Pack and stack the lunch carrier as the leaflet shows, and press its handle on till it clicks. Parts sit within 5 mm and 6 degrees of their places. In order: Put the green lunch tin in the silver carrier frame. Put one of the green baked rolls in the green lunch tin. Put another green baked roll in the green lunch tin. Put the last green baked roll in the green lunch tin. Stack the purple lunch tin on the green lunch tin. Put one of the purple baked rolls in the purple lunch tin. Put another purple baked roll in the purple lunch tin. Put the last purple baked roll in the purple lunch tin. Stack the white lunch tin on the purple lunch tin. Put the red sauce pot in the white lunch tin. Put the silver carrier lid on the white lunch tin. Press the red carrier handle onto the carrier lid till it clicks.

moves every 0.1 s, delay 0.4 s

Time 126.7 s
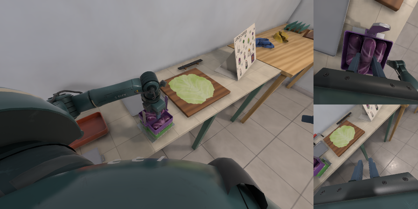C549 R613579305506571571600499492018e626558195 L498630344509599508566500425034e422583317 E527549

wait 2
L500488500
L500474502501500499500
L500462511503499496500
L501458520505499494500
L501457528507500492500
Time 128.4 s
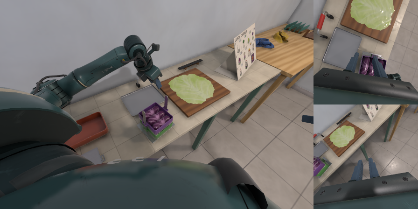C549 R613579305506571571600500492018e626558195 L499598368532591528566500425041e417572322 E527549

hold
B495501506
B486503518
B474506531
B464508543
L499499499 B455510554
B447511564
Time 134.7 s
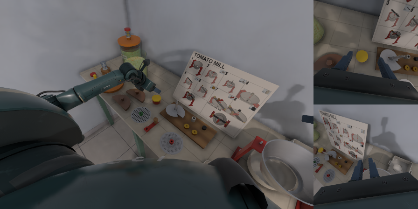C549 R613579305506571571600500492018e627558195 L497623384548577543567500425075e413581313 E527549

hold
hold
L504509502
L507518504
L508523505
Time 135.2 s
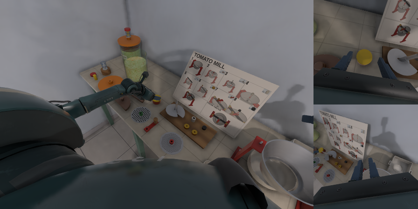C549 R613579305506571571600499492018e626558195 L497636387553571547566501425075e414586309 E527549

L507522506
L506520506500499499500
L505516505
L503509503500500500500
L501503501
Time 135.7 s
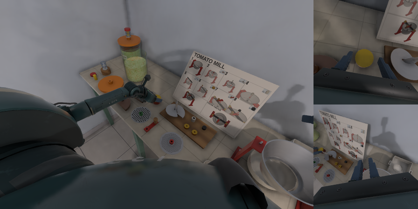C549 R613579305506571571600499492018e626558195 L500644388553571547566500425075e420589310 E527549

hold
L499500500500500500497
hold
L500500500
L500500500500500500497
hold
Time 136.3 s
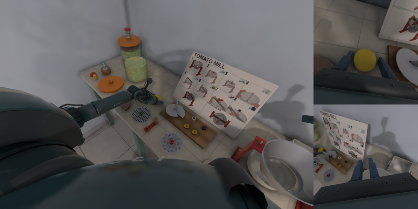C549 R613579305506571571600499492018e626558195 L502648390553571547567500425075e424590310 E527549

L500500500500500500497
hold
L500500500500500500497
hold
L500500500500500500497
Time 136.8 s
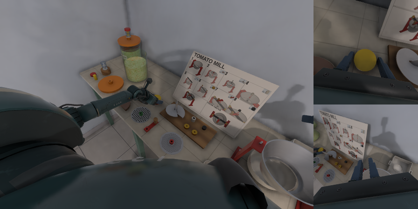C549 R613579305506571571600500492018e626558195 L502648390553571547566500425069e423590310 E527549

hold
L500500500500500500497
hold
L500500500500500500497
hold
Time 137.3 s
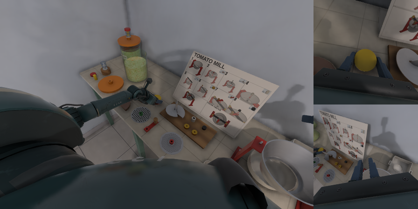C549 R613579305506571571600499492018e626558195 L501648390553571547566500425060e423590310 E527549

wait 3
E492500
E470499
E438498
E404497
E377496
E362495
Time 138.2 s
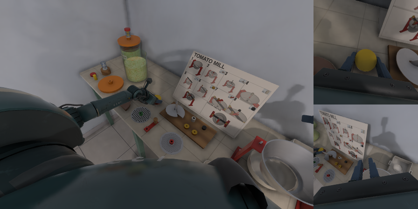C549 R612579306505571571600499493018e627558196 L501648390553571547567500426056e423590310 E526549

E362494
E376495
E405496
E441498
hold
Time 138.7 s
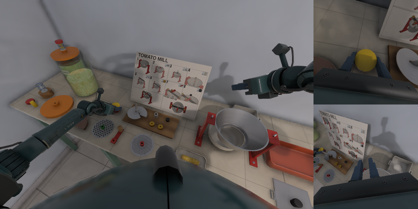C548 R566579349473571565592499539018e628559258 L428649373525571566593500465056e395591266 E499548

hold
hold
hold
hold
hold
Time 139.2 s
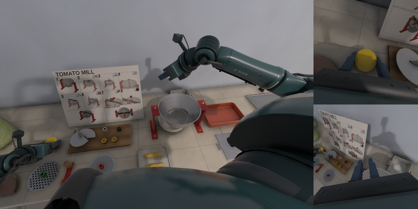C547 R504579366446571545564500577018e601559314 L370649323492571570599500511056e391591214 E472547

R506500510498504499512 L500487500
R514499521496508497500 L501472499
R522499531494513496500 L503458498
R529499536493515495500 L506453496
R535498537492516495500 L509449494
R540497536492516495500 L512448492
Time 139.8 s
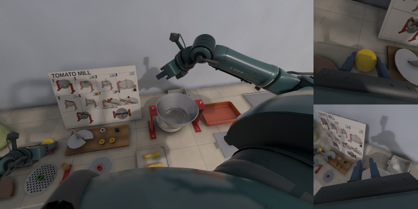C547 R505579370449573545567500574030e599559316 L369644322491571570599500513056e389590211 E471547

R544498533493516495500 L514448491
R547502529493516495500 L515448490
R546514523492515495500 L515447490
R541528518492513496500 L514447490
R533541511492511496500 L514448489
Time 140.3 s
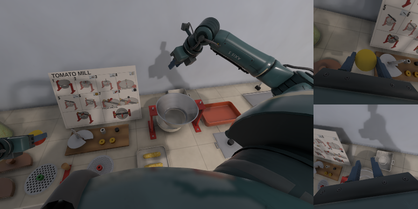C547 R521578386466582546583503555030e597558319 L374621319491571570599500513056e385584206 E471547

R525548505492509496500 L514449487
R518551500492507496500 L512452481
R515552498493506497500 L509458475
R513553497493506497500 L503475472
R513553497493506497500 L499491474
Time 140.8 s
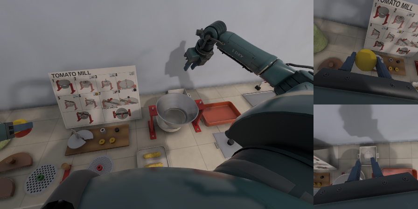C547 R541591396483590539594503534030e598557318 L381593313491571570599500513056e379576202 E471547

R512553497493505497500 L498500484
R513551498493505497500 L499500495500501500500
R510543498494504498500
R507530498496503498500
R504515499498502499500
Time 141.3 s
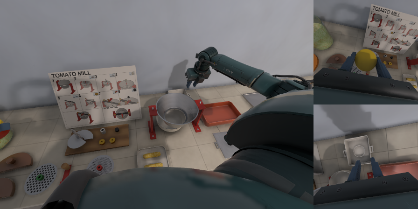C547 R550621395493596527597501523030e595565317 L383579300491571570599500513056e376564192 E471547

hold
R500500500
hold
R500501500
R499508499
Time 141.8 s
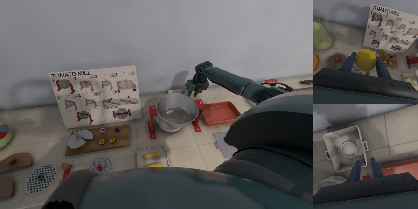C547 R553635394496598521598500518030e591570318 L383579300491571570599500512056e376564191 E471547

R498517497500499500500 L500500500
R498523498
R499523501
R499520502
R500517501
R500510501
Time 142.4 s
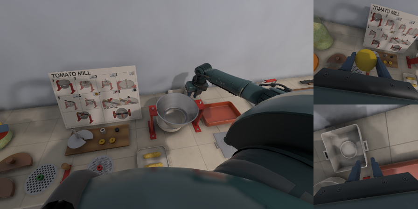C547 R552640393496598521598500518030e590572317 L383579300491571570599500512056e376564191 E471547

hold
hold
R500499500500500500470
hold
hold
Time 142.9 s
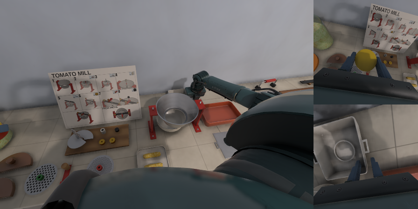C547 R552648394496598520598500519030e587575317 L383579300491571570599500512056e376564191 E471547

hold
hold
hold
R500500500
hold
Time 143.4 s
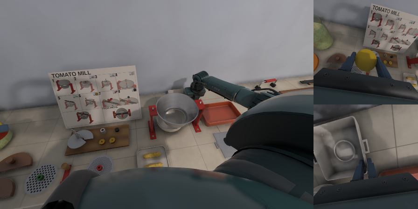C547 R552648394496598520598500519003e587575317 L383579300491571570599500512056e376564191 E471547

hold
R504487499
R508472498
R516460497
R520456495
R517450496
R508446498
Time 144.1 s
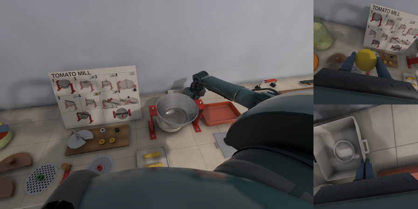C547 R553647393497598520598500519002e588574317 L383579300491571570599500512056e376564191 E471547

R502443500
R500443500
R500443500
R500443500
R499443499500499500500
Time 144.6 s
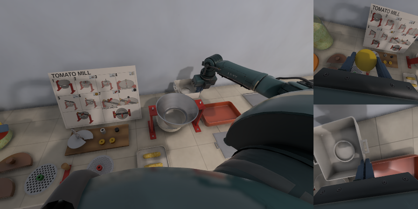C547 R560620392496598520598500519002e599560315 L383579300491571570599500512056e376564191 E471547

R496444498500497500500
R491449494500492500500
R486457491501488501500
R483475488501484501500
R481492486500481501500
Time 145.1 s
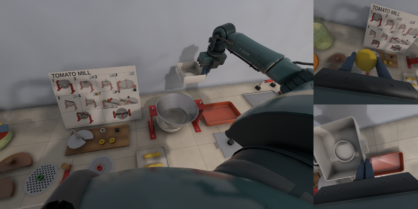C547 R560593392497598520598500519002e600554317 L383579300491571570599500512056e376564191 E471547

R480504485500480500500
R480507485500481500500
R484506488500485501500
R488504491500489501500
R494502495500494501500
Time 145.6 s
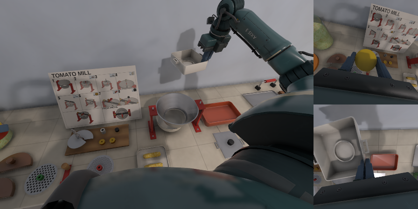C547 R553576387492598519591499541002e598551319 L383579300491571570599500512056e376564191 E471547

hold
hold
hold
hold
hold
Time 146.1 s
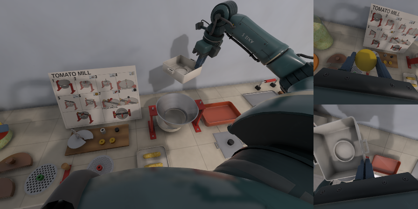C547 R546579381488598517578499562002e599552319 L383579300491571570599500512056e376564191 E471547

B499498499
B497495497
B494491495
B492487493
B490483492
B488480490
B485477488
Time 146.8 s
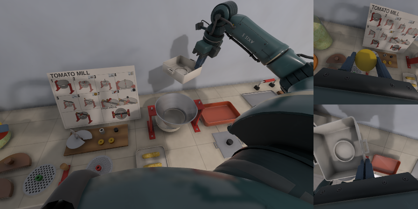C547 R546579381488598517578499562002e598552319 L383580300491571570599500512056e376564191 E471547

B483475486
B482472484
B480469483
B479466482
B477464481
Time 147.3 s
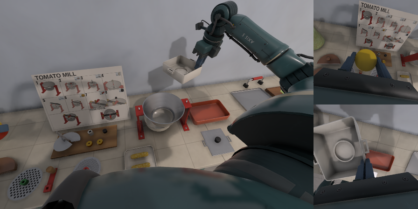C547 R546579381487598517578499562002e599552319 L383580300491571570599500512056e376564191 E471547

R500499500 B477463480
B475462479
B475461479
B474460478
B475460478
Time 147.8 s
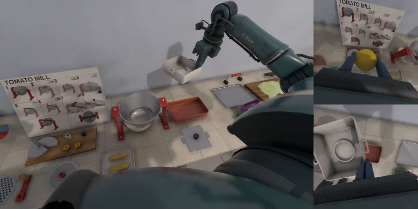C547 R546579381487598517578500562002e596552319 L383579300491571570599500512056e374564190 E471547

B474460478
B475460479
B475461479
B476462479
B476464480
